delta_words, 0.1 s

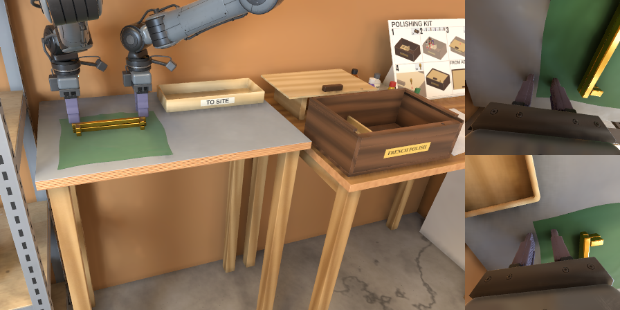R -232 481 1048, 0 100 -1, 35 -1 -94, 35. L -406 481 987, 0 100 0, 35 0 -94, 35. Base. Camera 1354, 3 51 86, 100 -6 0

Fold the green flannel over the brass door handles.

R right 1 down 2 near 1 tipaway 0 close 35 L down 1 near 2 close 35 B500500500
